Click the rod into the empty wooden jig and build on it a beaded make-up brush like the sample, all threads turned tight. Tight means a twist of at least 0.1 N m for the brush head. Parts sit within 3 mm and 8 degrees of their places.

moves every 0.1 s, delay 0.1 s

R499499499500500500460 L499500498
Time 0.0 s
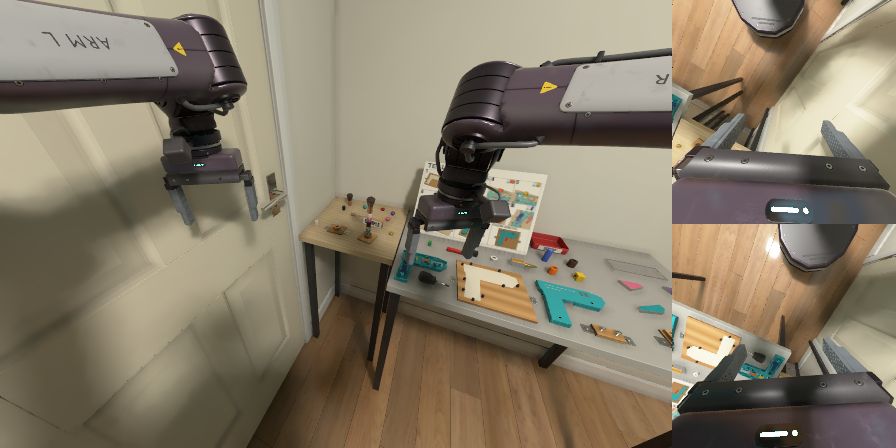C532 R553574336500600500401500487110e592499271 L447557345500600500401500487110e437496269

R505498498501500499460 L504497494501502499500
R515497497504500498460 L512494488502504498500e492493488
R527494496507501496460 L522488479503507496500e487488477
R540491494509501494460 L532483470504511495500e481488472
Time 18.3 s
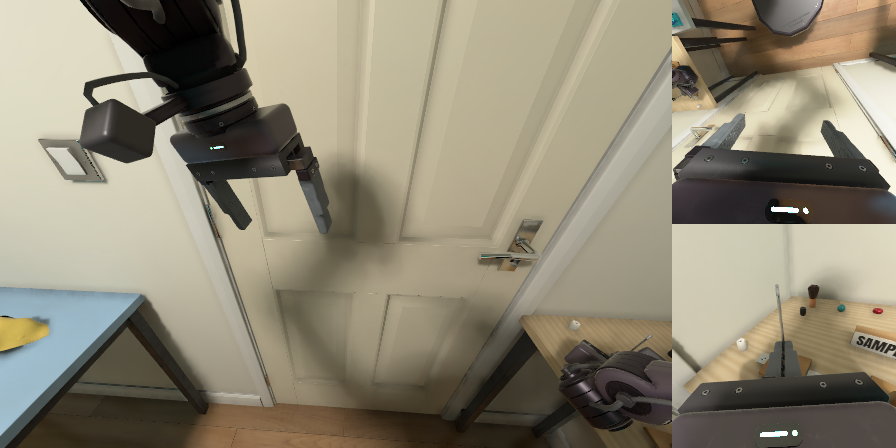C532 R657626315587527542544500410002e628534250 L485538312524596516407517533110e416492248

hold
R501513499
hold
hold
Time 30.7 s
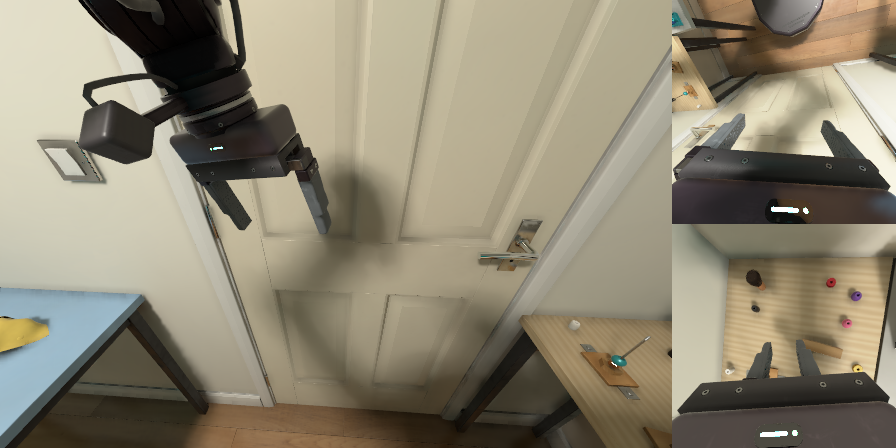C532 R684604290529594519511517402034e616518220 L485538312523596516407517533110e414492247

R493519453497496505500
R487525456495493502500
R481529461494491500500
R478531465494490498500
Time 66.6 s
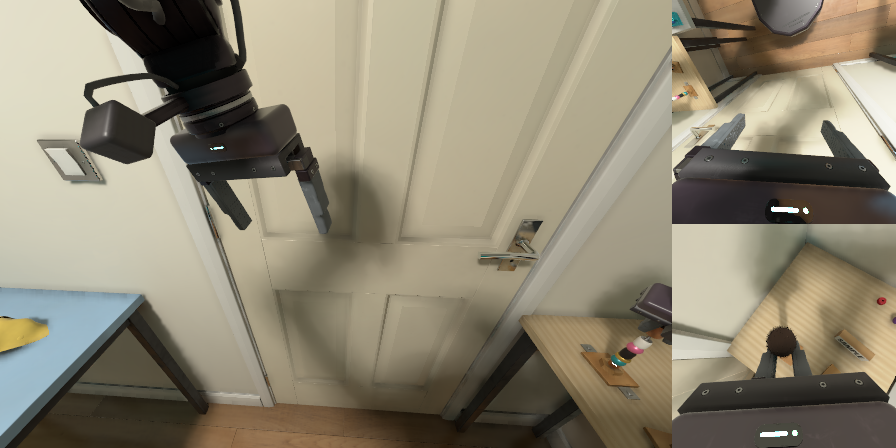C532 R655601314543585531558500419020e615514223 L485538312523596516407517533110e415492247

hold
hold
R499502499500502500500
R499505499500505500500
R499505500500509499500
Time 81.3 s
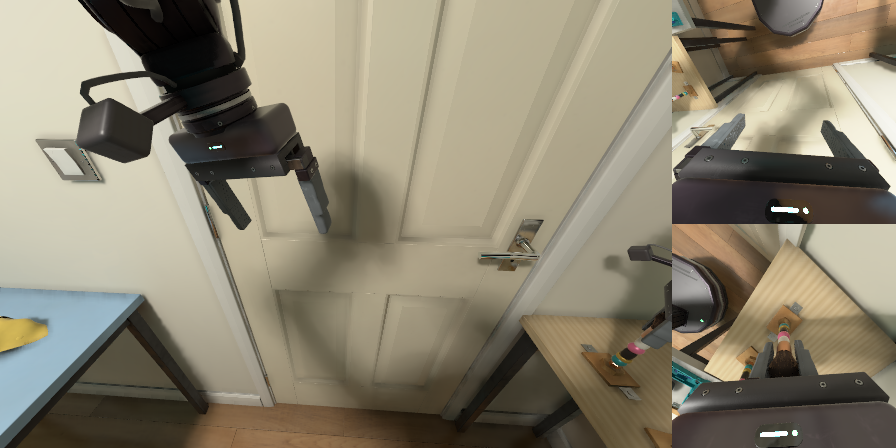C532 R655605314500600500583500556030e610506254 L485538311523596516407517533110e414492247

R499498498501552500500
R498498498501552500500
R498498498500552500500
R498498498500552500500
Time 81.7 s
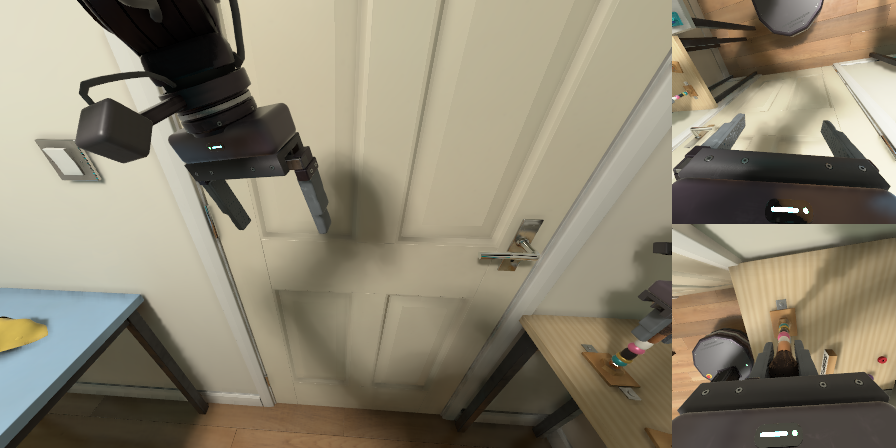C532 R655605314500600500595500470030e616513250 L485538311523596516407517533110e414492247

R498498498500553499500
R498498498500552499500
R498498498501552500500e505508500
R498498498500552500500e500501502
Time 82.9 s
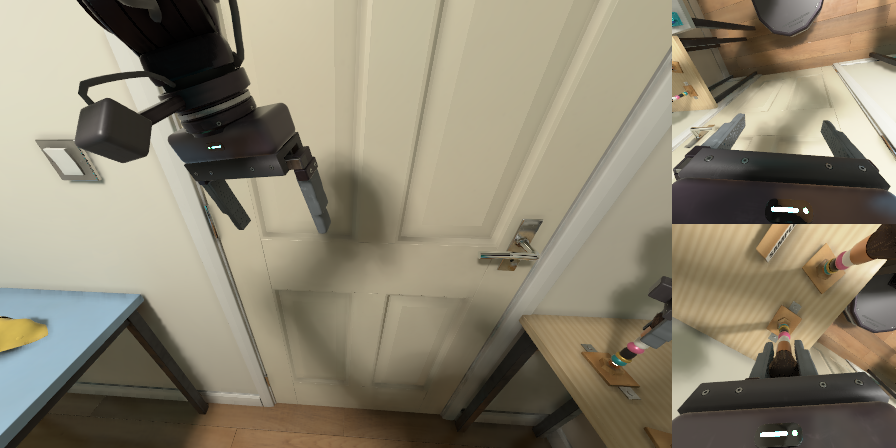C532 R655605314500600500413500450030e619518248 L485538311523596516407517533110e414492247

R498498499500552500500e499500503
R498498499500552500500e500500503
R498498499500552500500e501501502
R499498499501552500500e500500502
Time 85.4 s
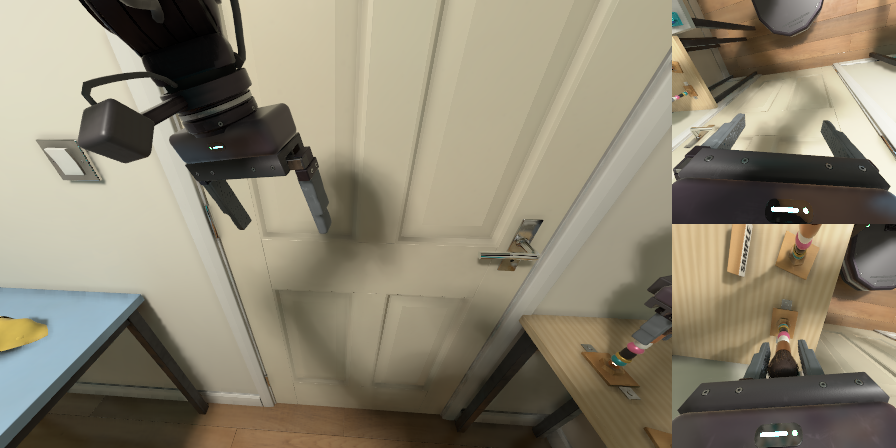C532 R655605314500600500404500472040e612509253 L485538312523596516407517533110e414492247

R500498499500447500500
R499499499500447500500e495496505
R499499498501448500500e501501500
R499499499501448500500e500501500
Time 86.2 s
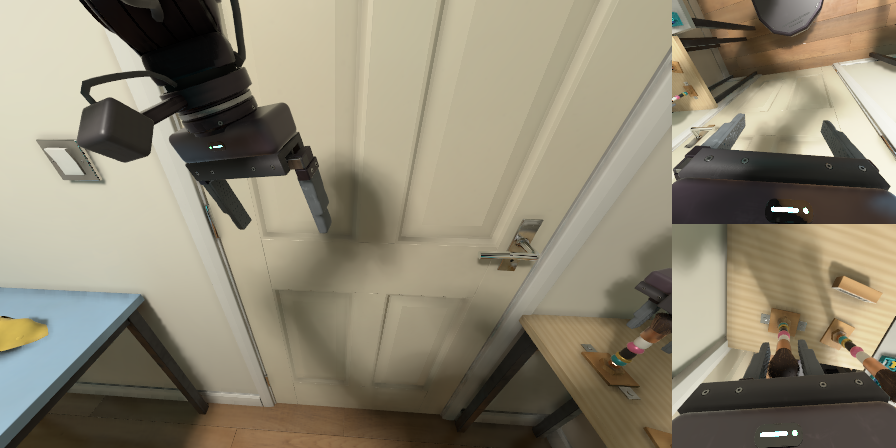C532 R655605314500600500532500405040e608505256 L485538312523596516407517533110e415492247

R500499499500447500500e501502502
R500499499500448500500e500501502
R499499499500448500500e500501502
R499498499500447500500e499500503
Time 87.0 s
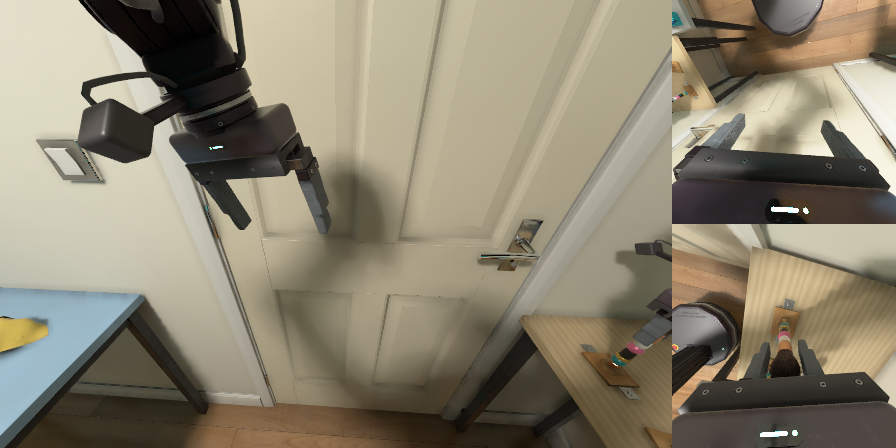C532 R655605314500600500593500536040e608505256 L485538312523596516407517533110e415492247

R499499499500447500500
R500499499500447500500e492495509
R499498499500460500500
R499498499500481500500
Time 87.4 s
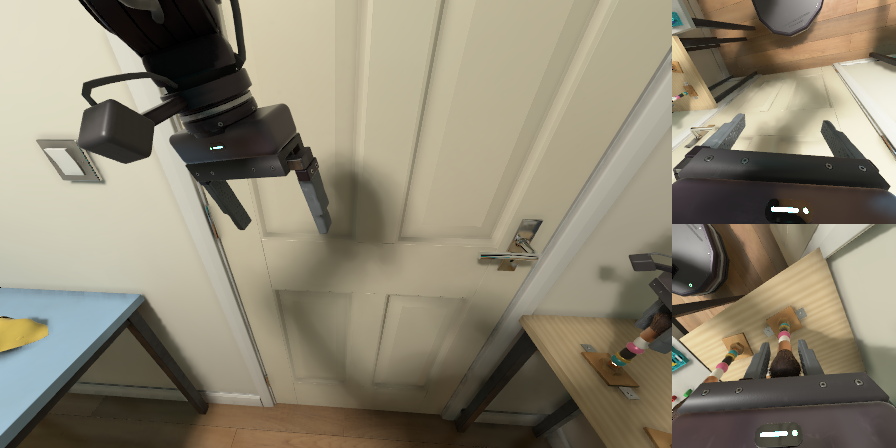C532 R655605314500600500531500595040e605503258 L485538312523596516407517533110e415492247

hold
hold
hold
R499499499
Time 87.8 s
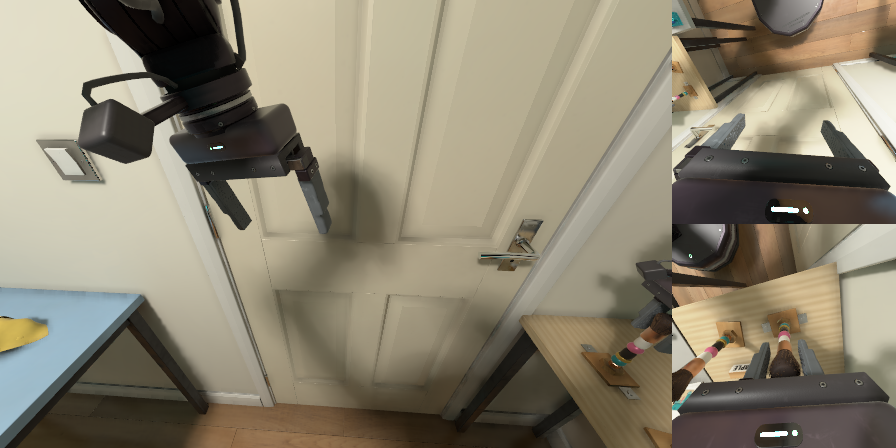C532 R655605314500600500522500597040e605503258 L485538312523596516407517533110e414492247

hold
R499500499
hold
hold
R499499499
hold
R499499499500500500486
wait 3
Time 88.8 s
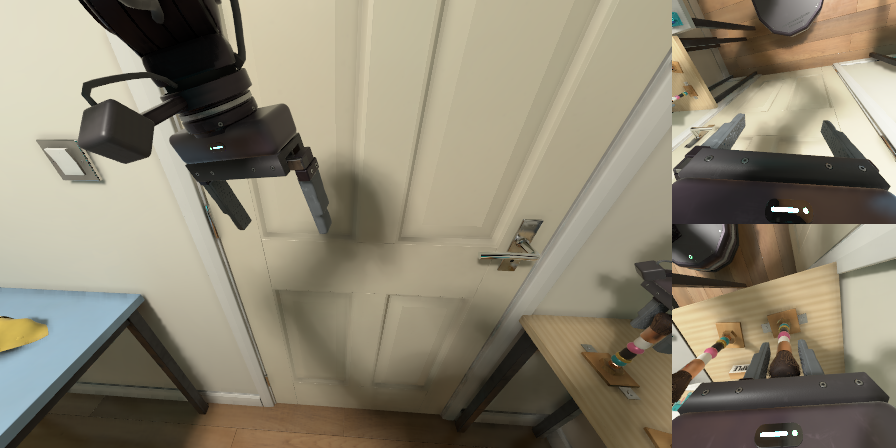C532 R655606314500600500523500597040e605503258 L485538312523596516407517533110e415492247

hold
hold
R499499499500503500500
R499499499501522500495
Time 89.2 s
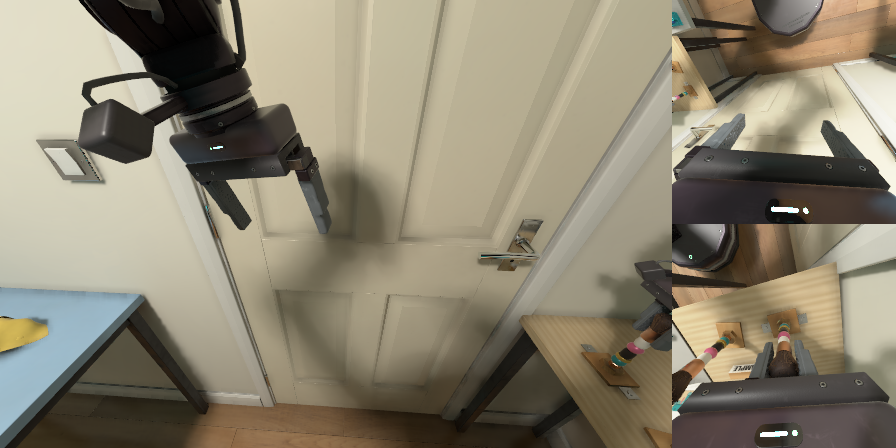C532 R655606314500600500523500597030e605503258 L485538312523596516407517533110e415492247

R499499499501542500500
R499499499500551500500
R499499498500553500500
R499499498500553500500
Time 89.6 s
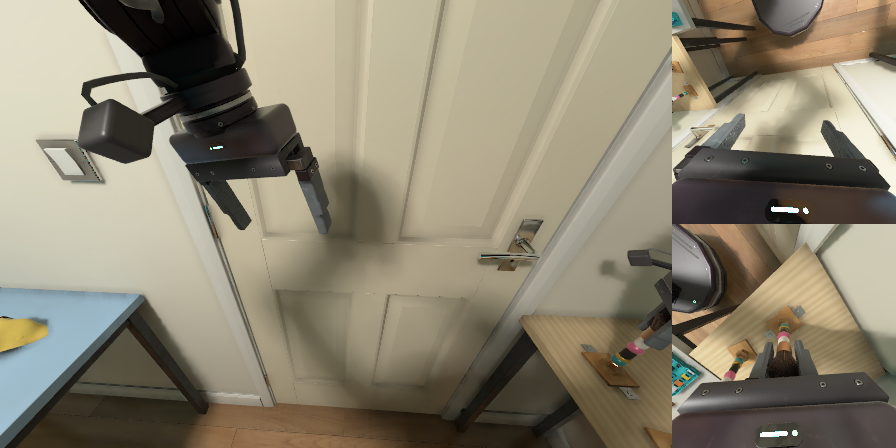C532 R655606314500600500576500565030e610507254 L485538312523596516407517533110e414492247

R499499498500552500500
R499499498500552500500
R499499498500552500500
R499499498501553499500
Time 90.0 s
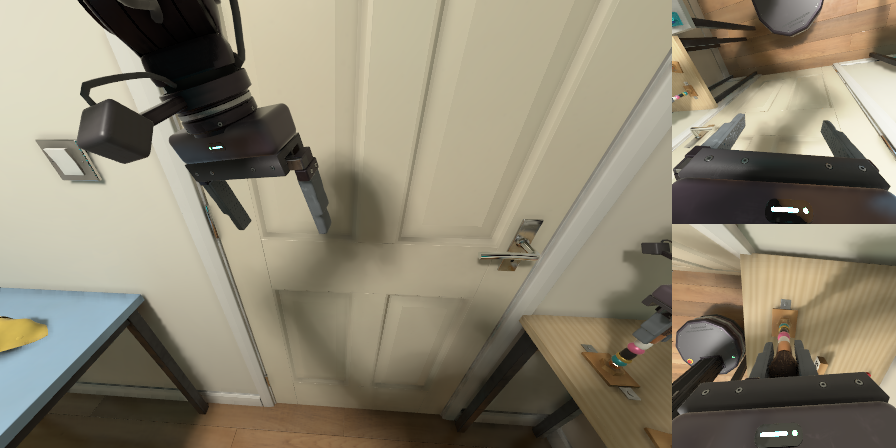C532 R655606314500600500600500500030e614510252 L485538311523596516407517533110e414492247

R498499498501553499500
R498498498500552500500
R498498498500552500500
R498498498500553500500e504506500
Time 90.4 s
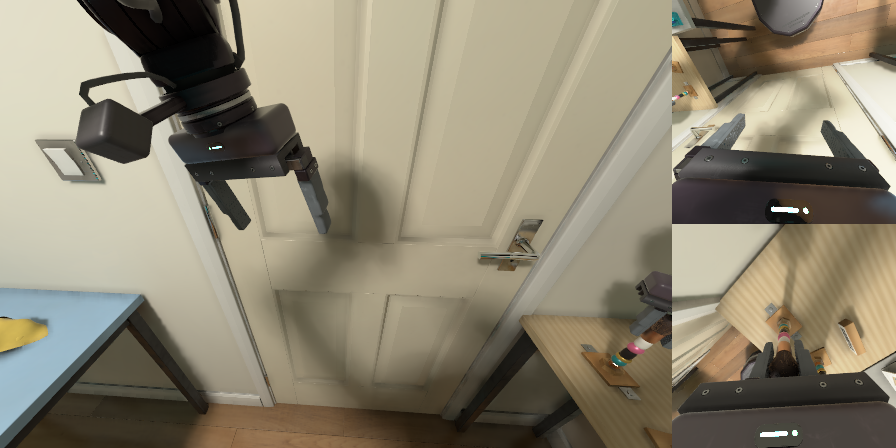C532 R655606314500600500562500421030e619518248 L485538311523596516407517533110e414492247

R498498498500552500500e500501502
R498498498500552499500e499500502
R498498498500553499500e499500502
R498498498500553500500e500500503
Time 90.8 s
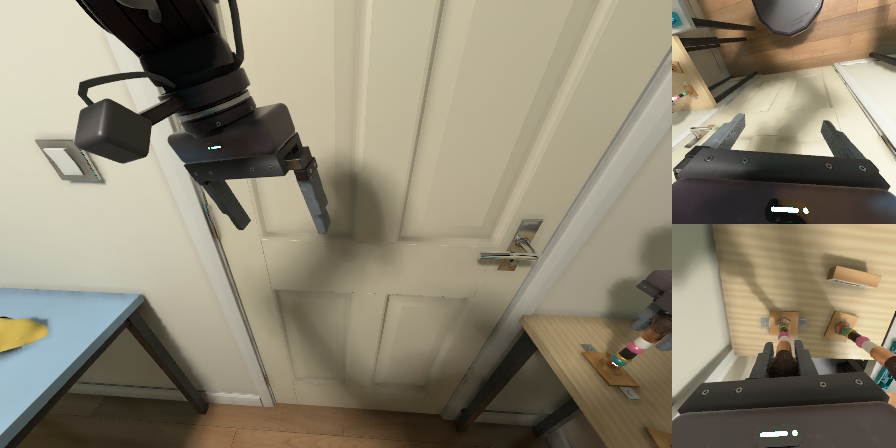C532 R655606314500600500496500400030e620518248 L485538311523596516407517533110e414492247

R498498499500552500500e500500503
R498498499500552500500e500500503
R498498499500552500500e499500503
R498498499500553500500e498498504
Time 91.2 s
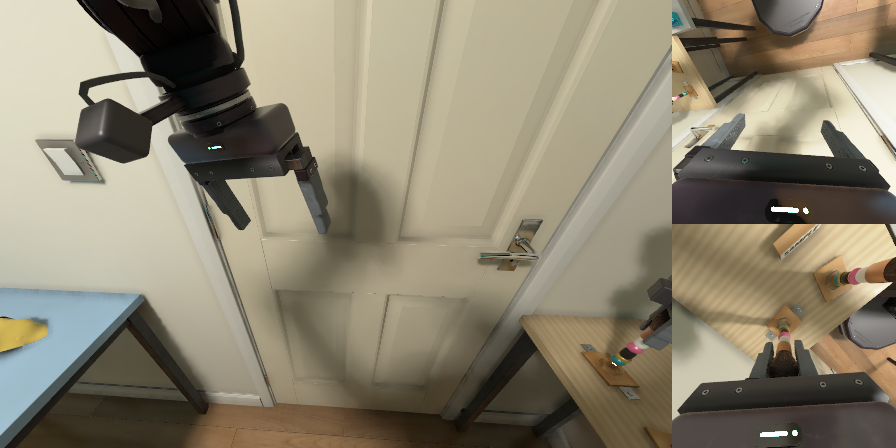C532 R655606314500600500419500442030e620518248 L485538312523596516407517533110e414492247

R498498499500553500500e500500503
R498498499500552500500e501502503
R498498499500552500500e499500503
R499498499500553500500e498498504
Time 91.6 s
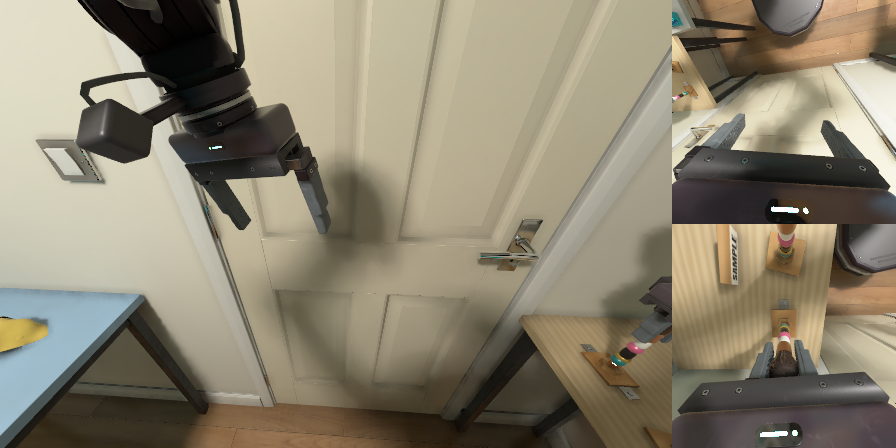C532 R655606314500600500402500518030e619518249 L485538312523596516407517533110e414492247

R499498499500553500500e501501502
R499498499500553500500e501501502
R499498499500549500500
R499498499500530500500
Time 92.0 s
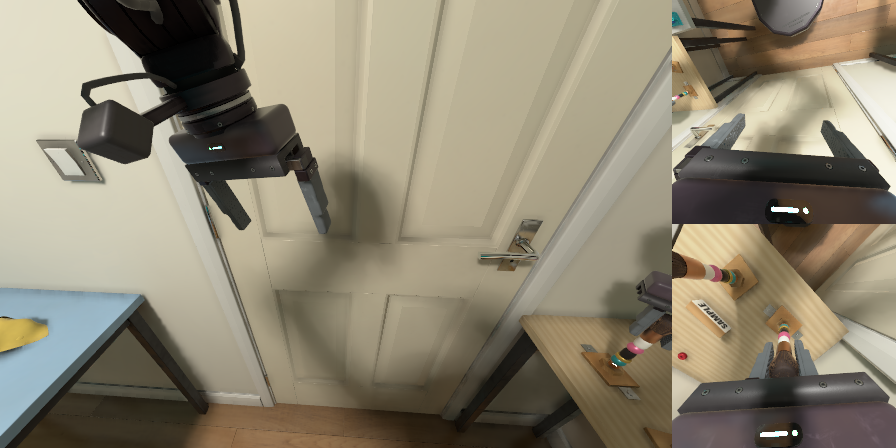C532 R655606314500600500437500578030e620518249 L485538312523596516407517533110e414492247

hold
hold
hold
hold
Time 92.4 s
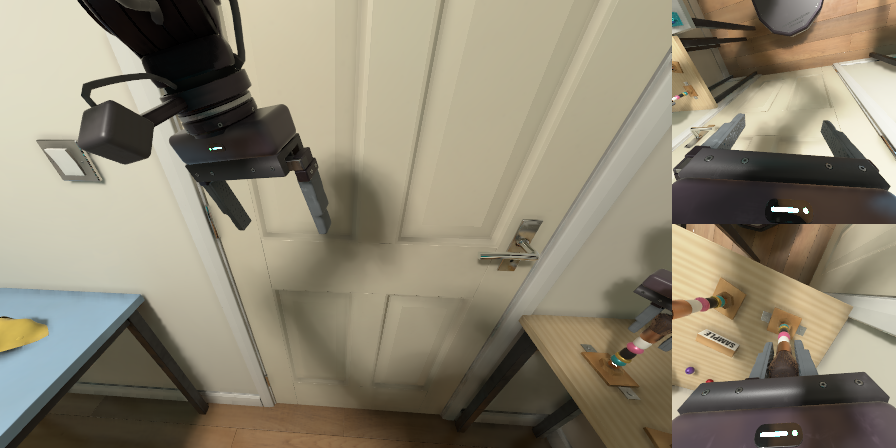C532 R655606314500600500459500591030e621520248 L485538312523596516407517533110e414492247

hold
R499497498
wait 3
R499497499500501499510
hold
R499497498500500500500
hold
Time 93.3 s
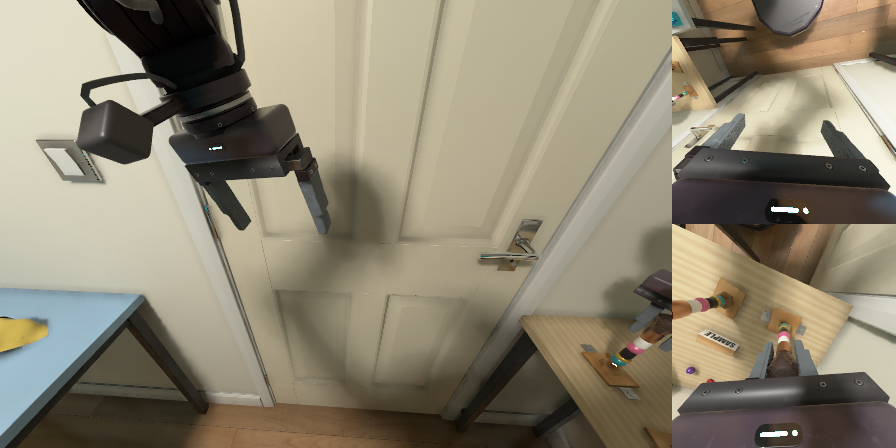C532 R655606314500600500460500592030e621520248 L485538312523596516407517533110e414492247

hold
hold
R499500499500488500500e496495504
R499500499500466500500
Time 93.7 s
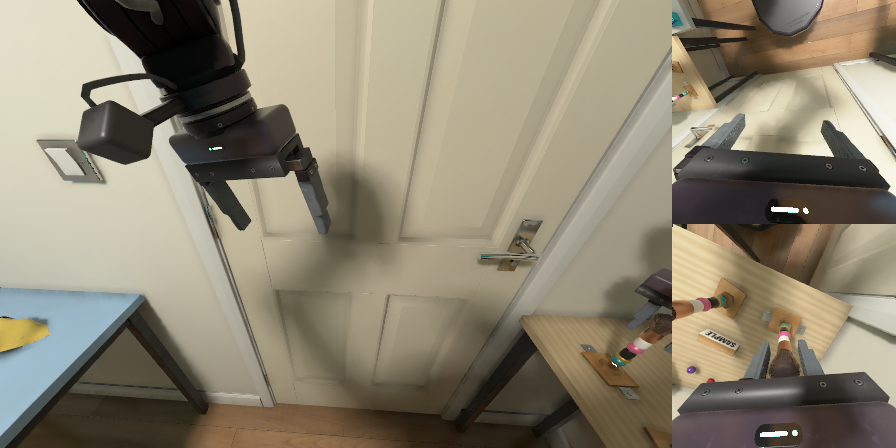C532 R655605314500600500460500592040e621520248 L485538312523596516407517533110e414492247

R499499499500452500500
R499499499500448500500
R499499498500448500500e488486507
R499499499500448500500
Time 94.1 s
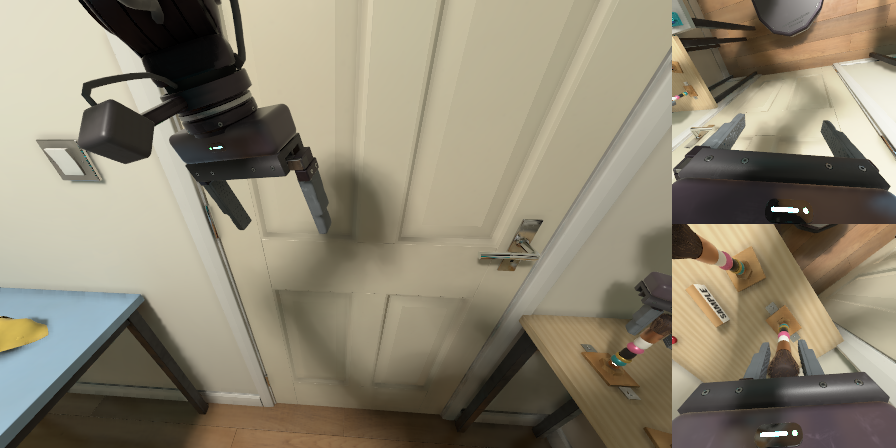C532 R655606314500600500409500541040e616513251 L485538312523596516407517533110e415492247

R499498499500447500500
R499499499501448500500
R499499499501448500500e488488508
R499499498500448500500
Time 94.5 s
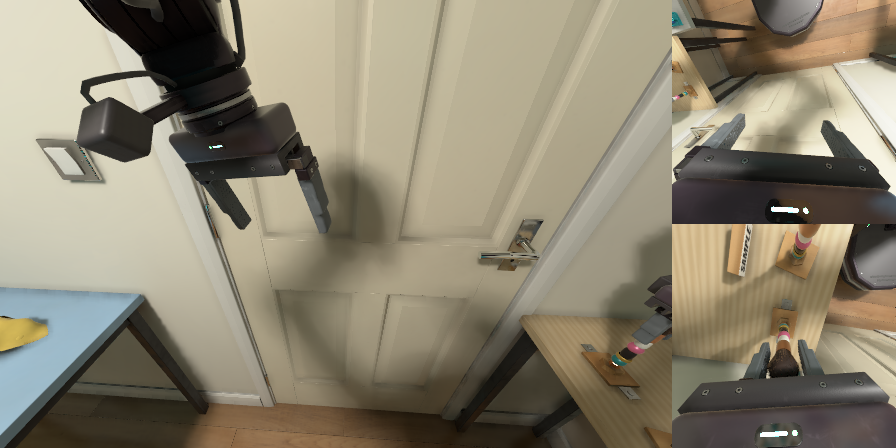C532 R655605314500600500407500463040e611507254 L485538312523596516407517533110e415492247

R500498498500448499500e491493508
R499499499500448500500e497499503
R499499499500448500500e500500502
R500499499501447500500e500500502
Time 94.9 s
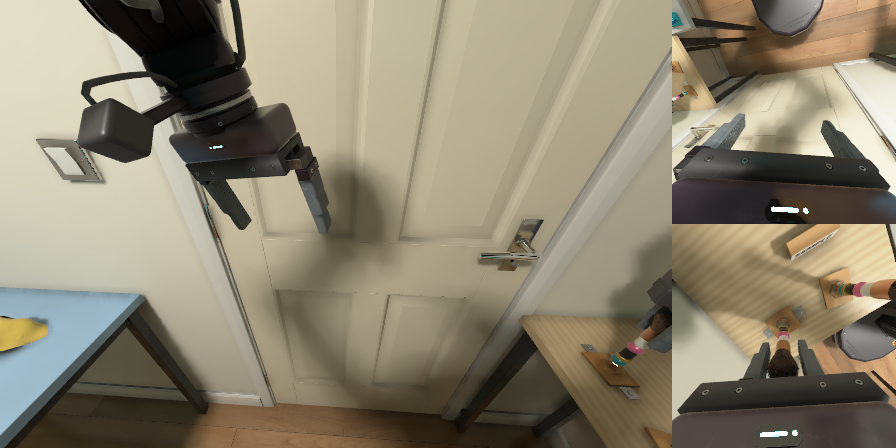C532 R655605314500600500462500407040e608505256 L485538312523596516407517533110e415492247

R500499499500447500500e499500502
R499498499500448500500e500501502
R499498499500448500500e500501501
R499499499500447500500e500501501
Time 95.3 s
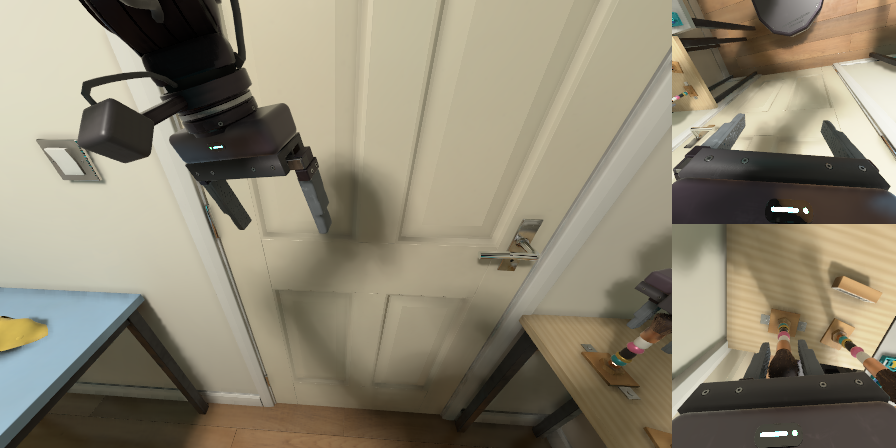C532 R655605314500600500531500405040e608505256 L485538312523596516407517533110e415492247

R499499499500447500500e501501501
R499499499500448500500e500500502
R499499499500448500500e500500501
R499499498500448500500e501501500
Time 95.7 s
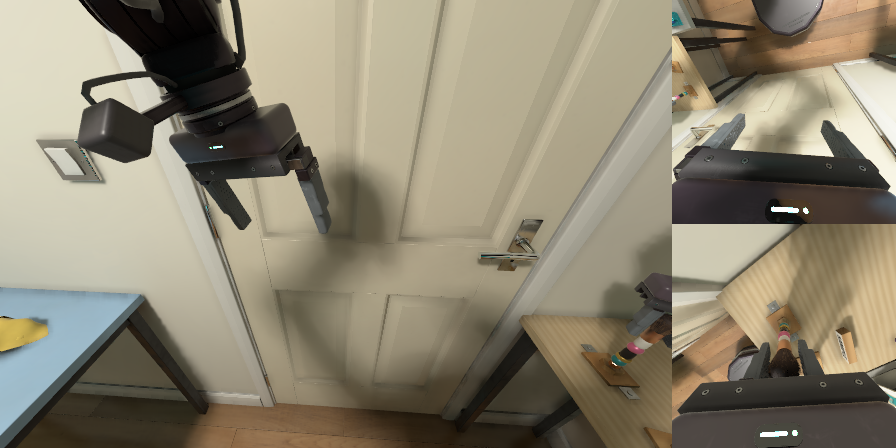C532 R655605314500600500590500457040e608505256 L485538312523596516407517533110e415492247

R499499499501447500500e500501501
R499499499500447500500e500501502
R499498499500447500500e500501503
R500499499500448500500e500500502
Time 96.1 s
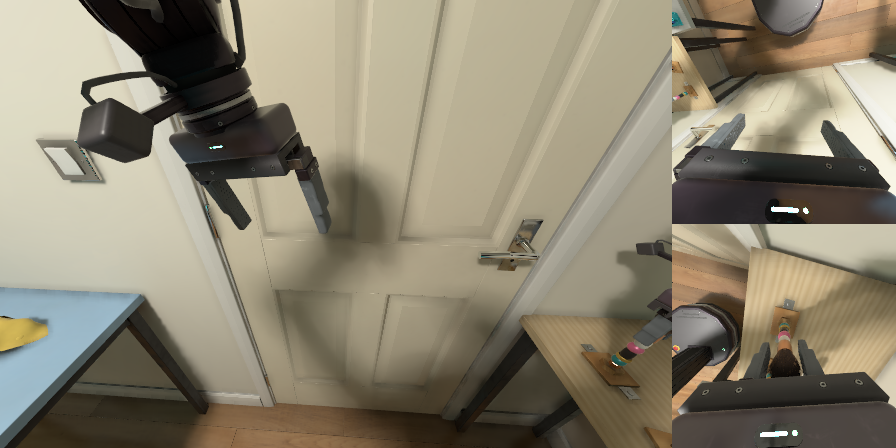C532 R655605314500600500594500535040e608505256 L485538312523596516407517533110e415492247

R500499499500448500500
R499499499500447500500e491495509
R499499498500459500500
R499498499500481500500
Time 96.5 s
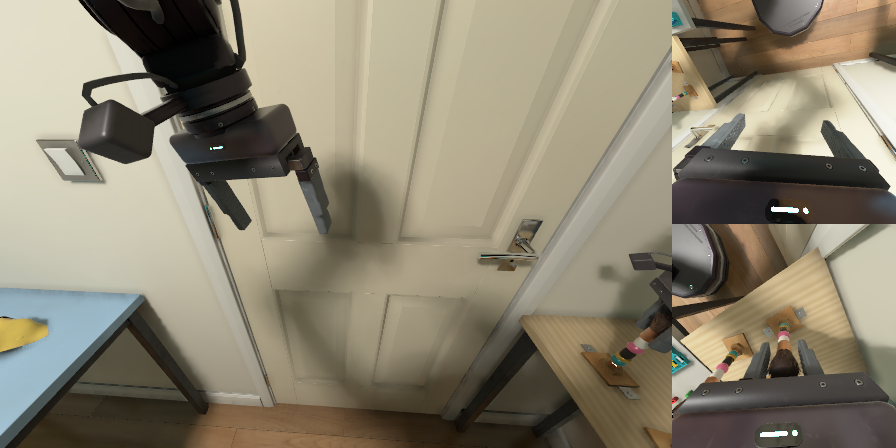C532 R655605314500600500532500595040e605503258 L485538312523596516407517533110e415492247

hold
R499499499
hold
hold
hold
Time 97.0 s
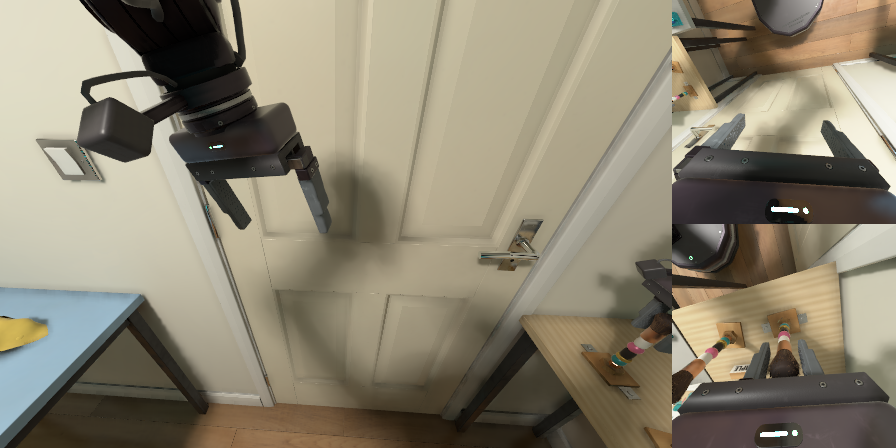C532 R655605314500600500524500597040e604503258 L485538312523596516407517533110e415492247

R499500499
hold
hold
hold
R499499498500500500486
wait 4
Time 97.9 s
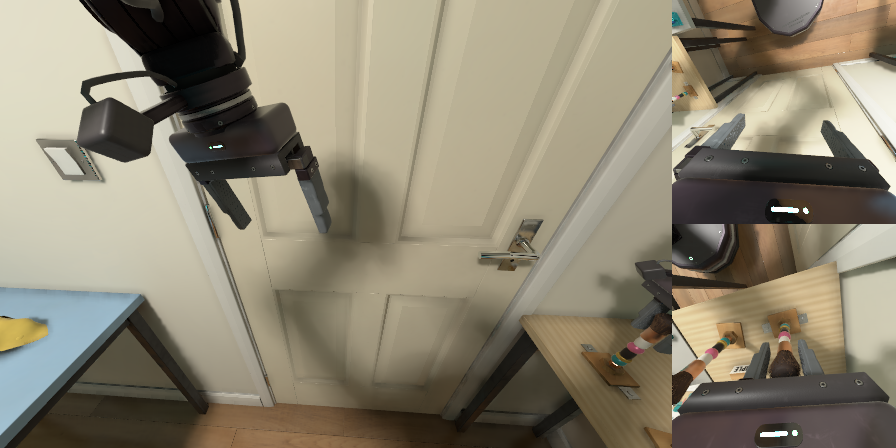C532 R655606314500600500524500597040e605503258 L485538312523596516407517533110e415492247

hold
hold
hold
R499498499501512500500
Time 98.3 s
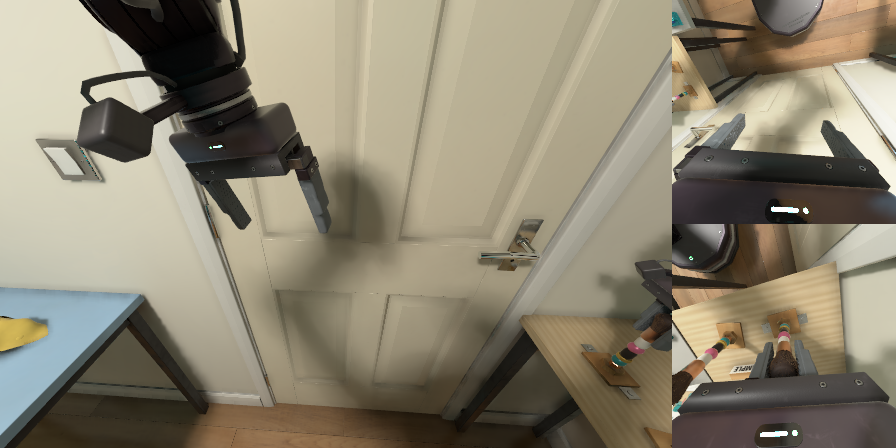C532 R655606314500600500524500597030e605503258 L485538312523596516407517533110e415492247

R499498499501533500494
R499498499500547499500
R499498498500552499500
R499498498501553500500
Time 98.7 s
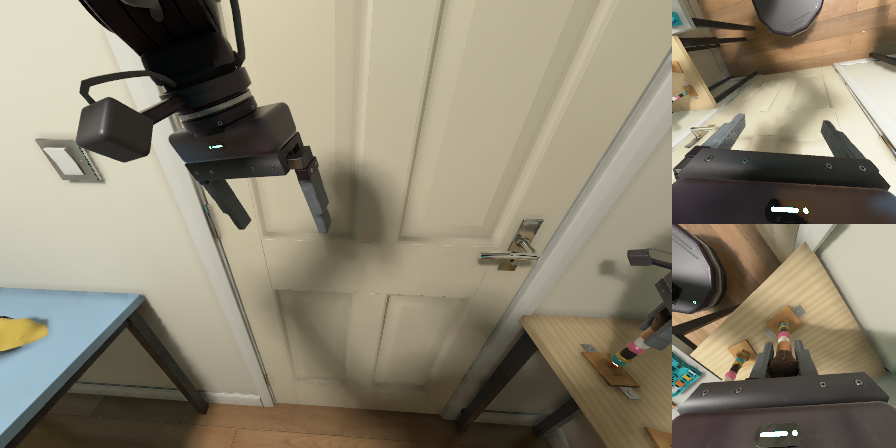C532 R655606314500600500570500572030e607504256 L485538311523596516407517533110e414492247

R499498498501552500500
R499498498500552500500
R499498498500553500500
R498498498500553499500
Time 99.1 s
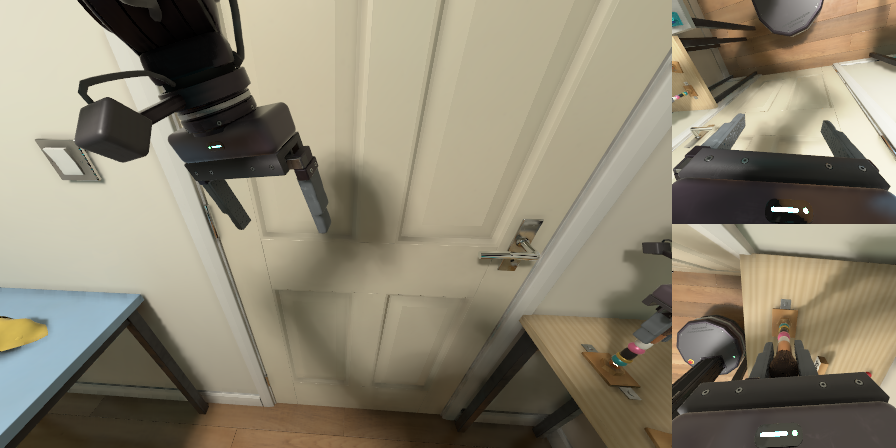C532 R655606314500600500600500499030e613509252 L485538311523596516407517533110e414492247

R498498498500552499500
R499498498501552499500
R499498498501552499500
R498498498500552500500e506509500
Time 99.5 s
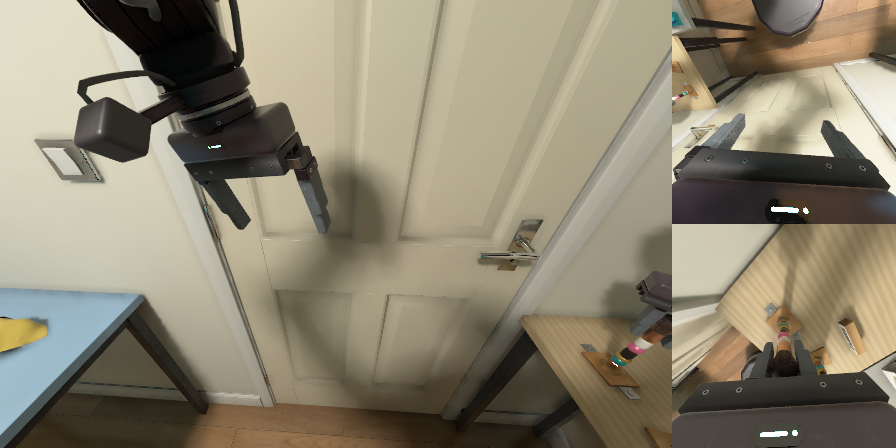C532 R655606314500600500561500421030e619517248 L485538311523596516407517533110e414492246

R498498498500552500500e502504502
R498498498500553500500e501502502
R498498498500553500500e500500503
R498498498500552499500e500500503
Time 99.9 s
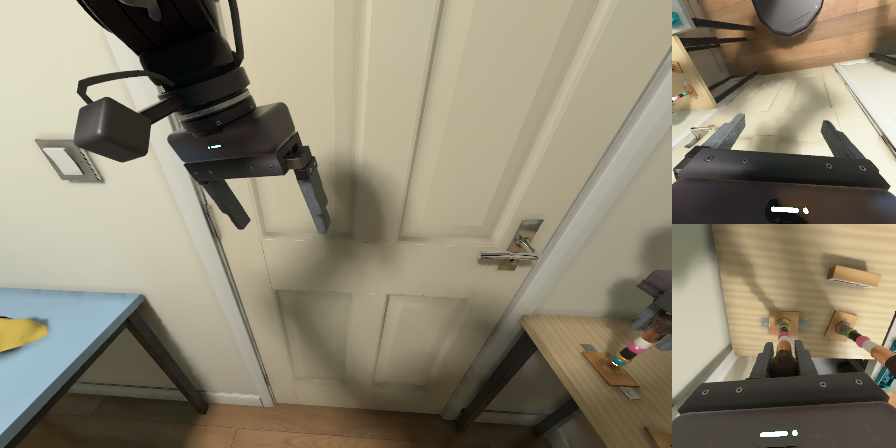C532 R655606314499600500495500400030e619518248 L485538311523596516407517533110e414492247

R498498498500552499500e500501503
R498498498500552500500e500500503
R498498498500552500500e499498504
R498498499500552500500e500501503
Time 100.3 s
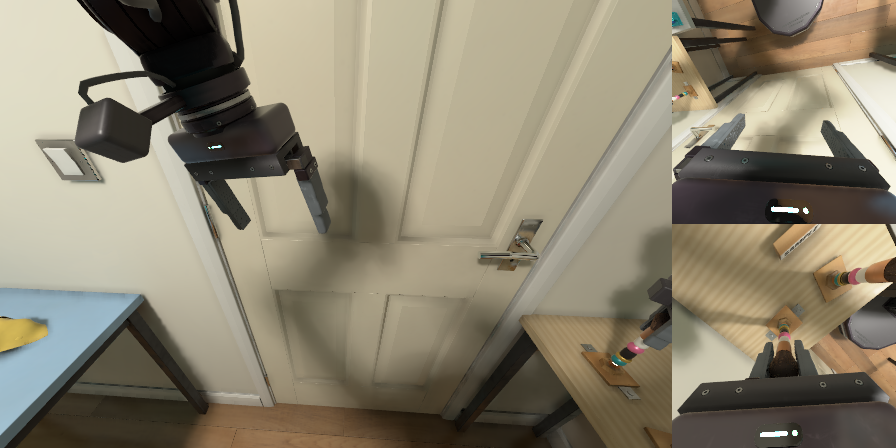C532 R655606314500600500425500434030e620518248 L485538311523596516407517533110e414492247

R498498499500553500500e500502503
R498498499500553500500e499499503
R498498499500552500500e500501502
R498498499500552500500e500501502
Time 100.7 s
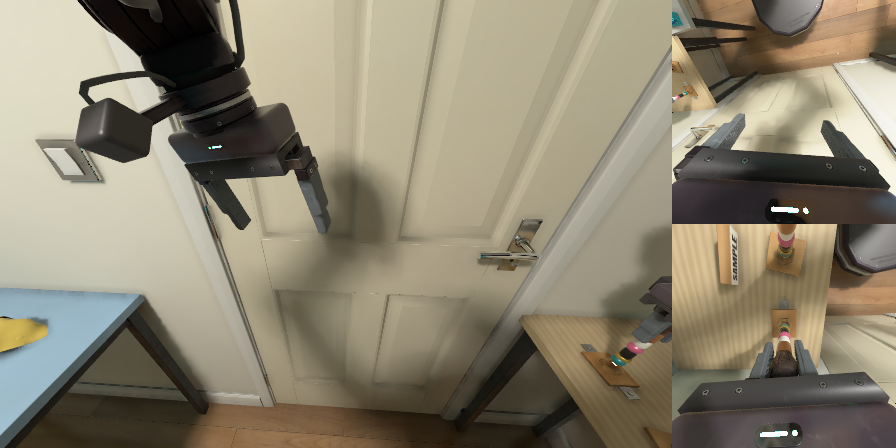C532 R655606314500600500402500518030e620518249 L485538312523596516407517533110e414492247

R498498499501552500500e499499502
R499498499501552500500e501501501
R499498499500553500500e501502502
R499498499500541500500
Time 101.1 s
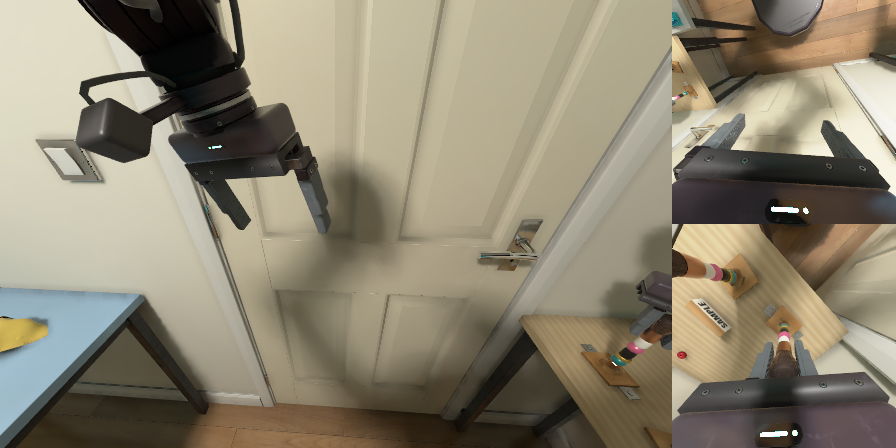C532 R655606314500600500436500577030e620518248 L485538312523596516407517533110e414492247

R499498499500519500500
hold
hold
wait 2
R499497498
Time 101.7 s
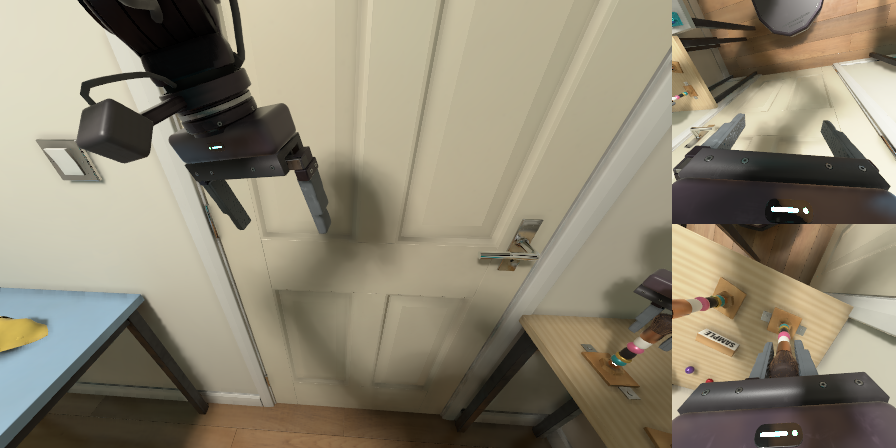C532 R655606314500600500459500591030e620519248 L485538312523596516407517533110e414492247

hold
hold
R499497499500500500510
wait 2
R499498498
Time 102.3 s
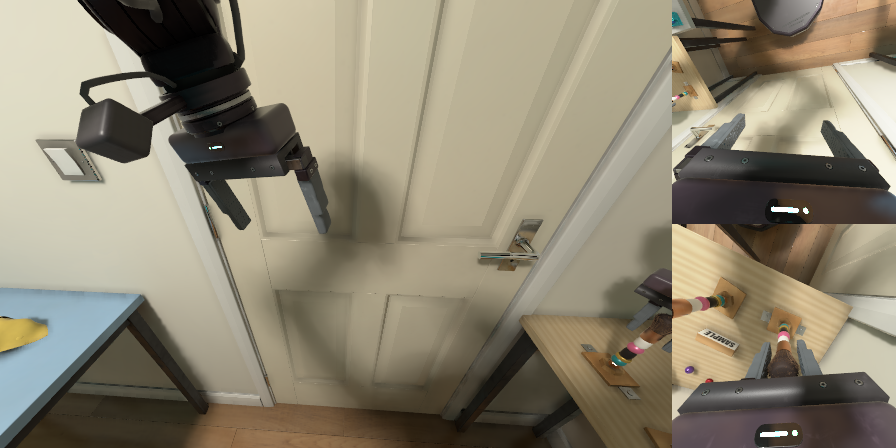C532 R655605314500600500459500591040e620519249 L485538312523596516407517533110e414492247

R499500498500497500500
R499500499500478500500e495493503
R499499499500458500500
R499498498500450500500
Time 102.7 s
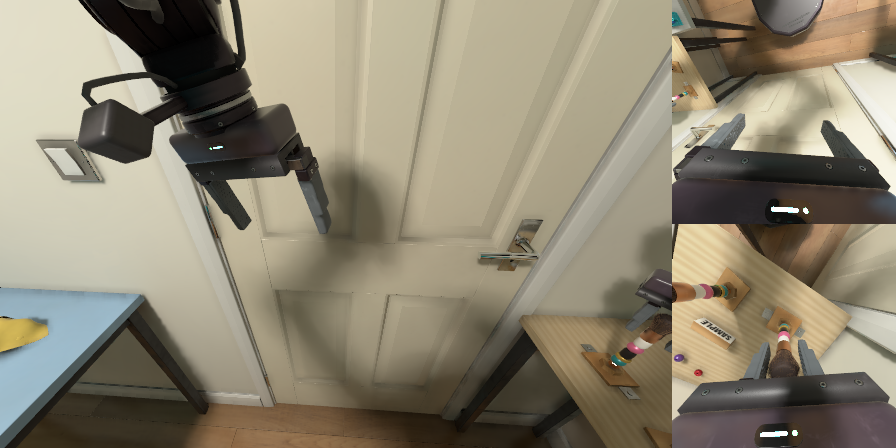C532 R655606314500600500439500579040e619518249 L485538312523596516407517533110e414492247

R499499498500448500500e489486506
R499499499501448500500
R499499499500448500500
R499499499500448499500
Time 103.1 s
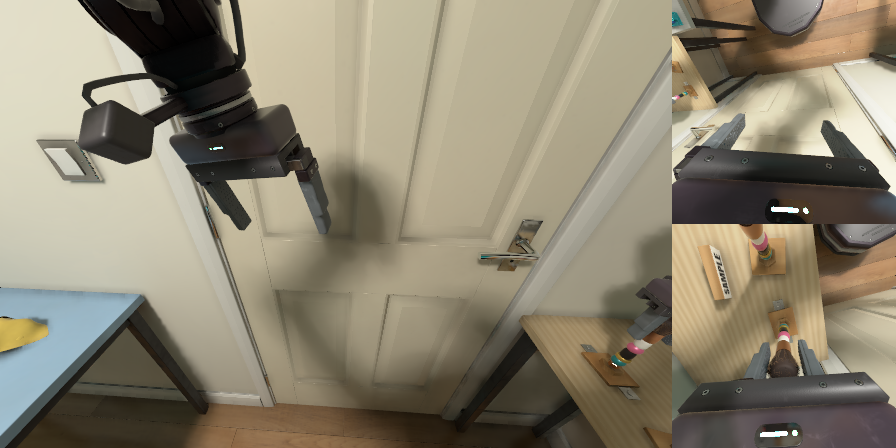C532 R655606314500600500400500502040e614511252 L485538312523596516407517533110e414492247

R499499499500448500500e487488509
R499498498500448500500
R499498499500449500500
R499499499501449500500e495496505
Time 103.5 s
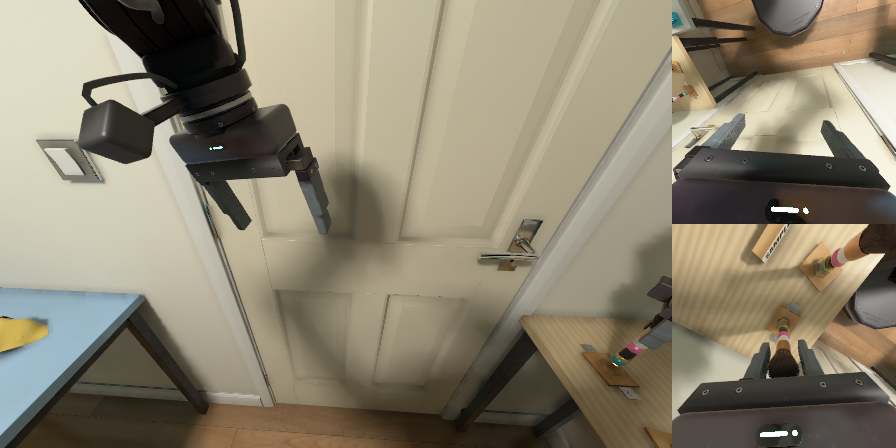C532 R655605314500600500422500437040e610506255 L485538312523596516407517533110e415492247

R500499498501448500500e500501501
R500499499500448500500e501502501
R499499499500448500500e500501502
R499499499500448500500e501501501
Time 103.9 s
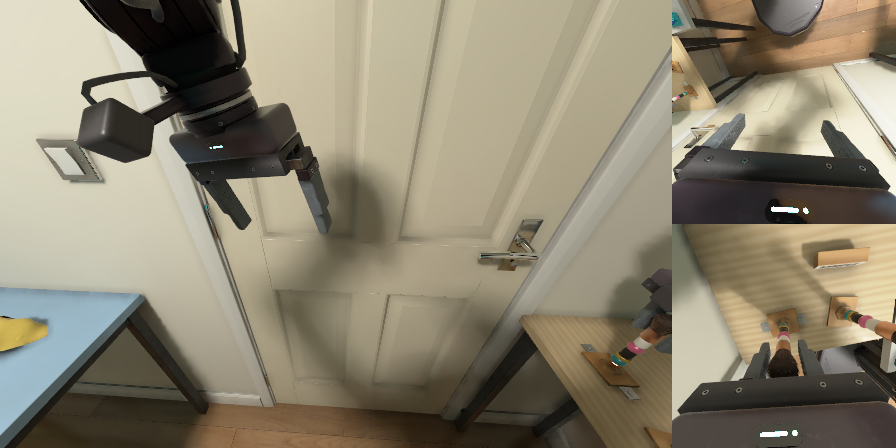C532 R655605314500600500500500400040e608505256 L485538312523596516407517533110e415492247

R499499499500448499500e500501502
R499498499500448500500e500501501
R499499499500448500500e500500502
R499499499501448500500e500500502
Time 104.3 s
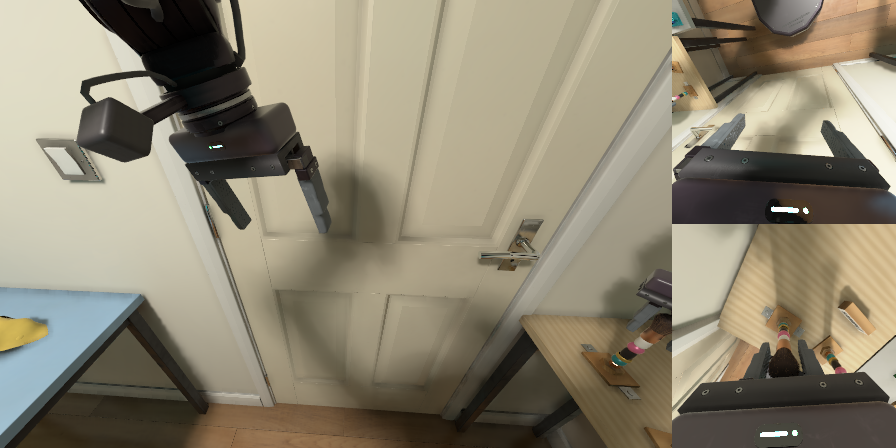C532 R655605314500600500564500423040e608505256 L485538312523596516407517533110e415492247

R499499498500449500500e500500502
R499498499500449500500e500501502
R500498499500448500500e501502502
R500499499500448500500e500501502
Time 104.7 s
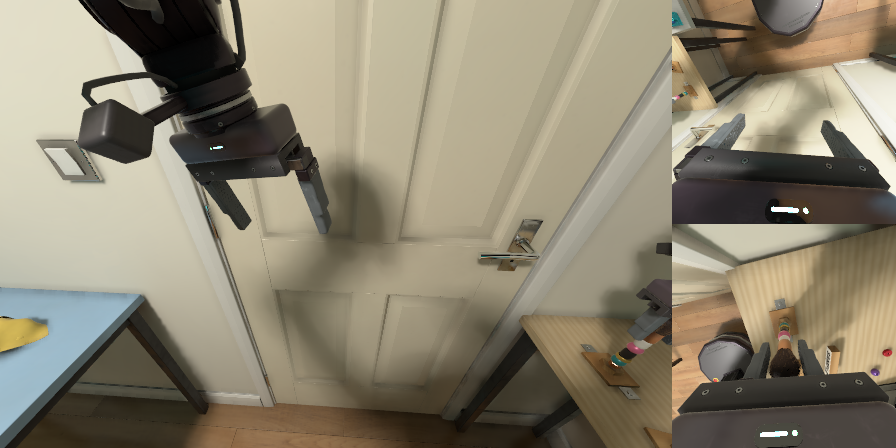C532 R655605314500600500600500502040e608505256 L485538312523596516407517533110e415492247

R499499499500452500500e500501502
R499499499500470500500
R499499499500489500500
hold
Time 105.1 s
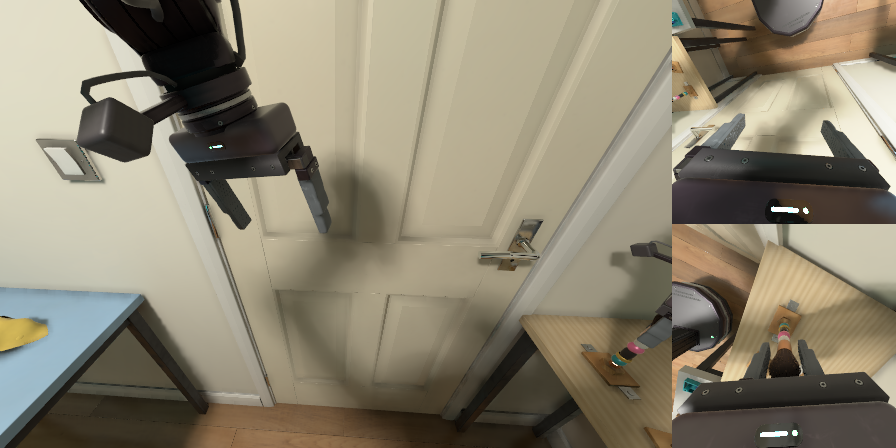C532 R655605314500600500588500547040e608505256 L485538312523596516407517533110e415492247

hold
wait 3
R499500499
hold
R499499499
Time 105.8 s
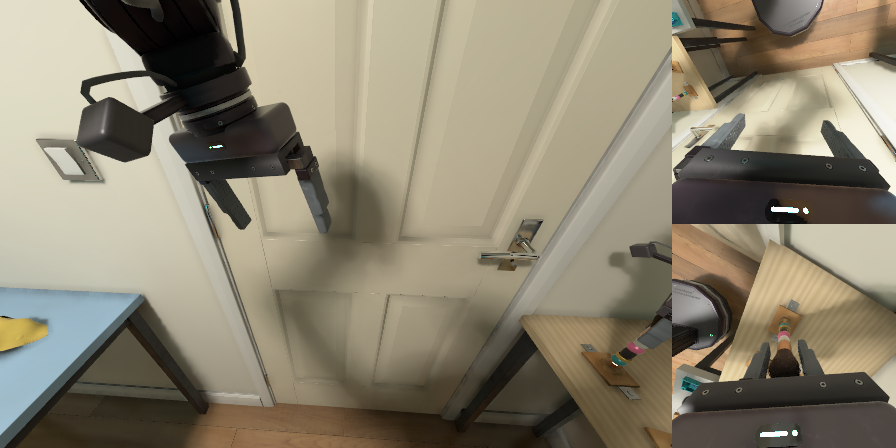C532 R655606314500600500588500547040e608505256 L485538312523596516407517533110e415492247

hold
hold
R499499499501500500486
hold
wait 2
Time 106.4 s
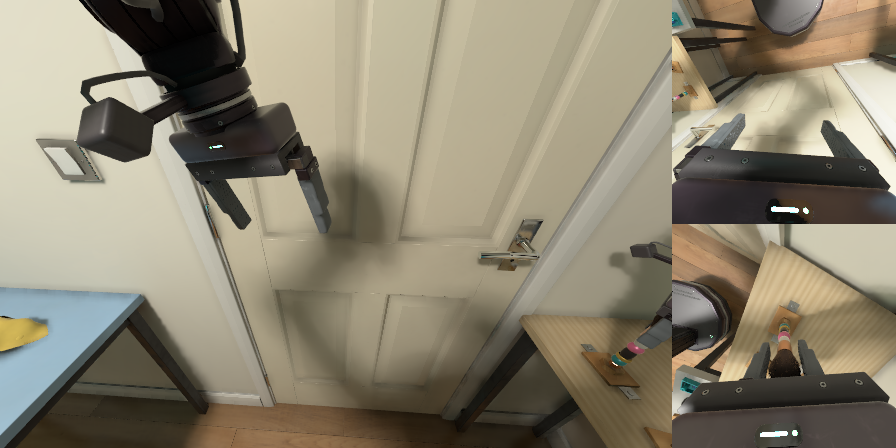C532 R655606314500600501588500547038e608505256 L485538312523596516407517533110e415492247

hold
hold
R499499498500512500500
R499499498500533500495
